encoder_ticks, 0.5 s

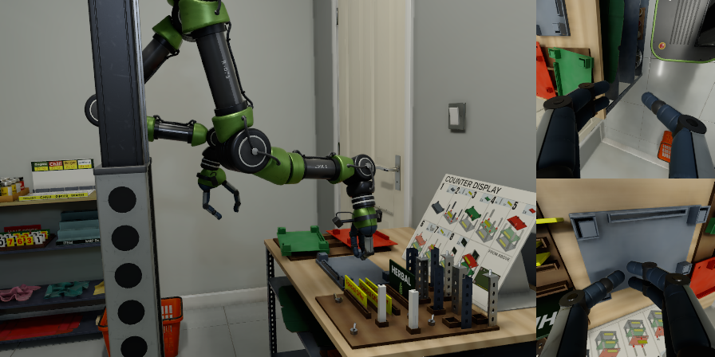R joints -19 7 76 -20 -86 -68, 494 -73 82, 7 35 -93, -1 94 35, 3, tips 0 -10 143, 12 10 145, -12 10 145. L joints -2 -52 132 0 -99 -2, 156 215 170, 37 -4 -93, -93 6 -37, 42, tips 0 30 146, 12 -29 147, -12 -29 147. Torso joints 818. Base. Camera 15 -1232 474, 19 97 -14, 98 -19 -3
1832,2128,2917,1822,1064,1275,3,0,-10,143,12,10,145,-12,10,145,2028,1458,3550,2048,927,2024,42,0,30,146,12,-29,147,-12,-29,147,818,0,0,2048

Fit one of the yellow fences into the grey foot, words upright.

1866,2001,3057,1817,1335,674,14,0,-16,146,12,15,147,-12,15,147,2028,1458,3550,2048,927,2023,42,0,30,146,12,-29,147,-12,-29,147,818,0,0,2048
